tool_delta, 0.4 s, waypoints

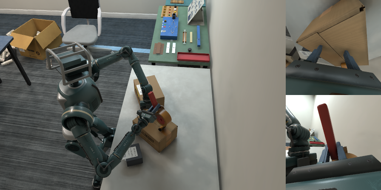R 47 1152 972, 63 -20 75, 62 -46 -64, 22. L -8 1333 1019, 3 88 -47, 100 -2 3, 70. Base. Camera 1496, -3 73 68, 100 4 0

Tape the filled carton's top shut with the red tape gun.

R503478502501499498478 L504497511503501500499 B500500500
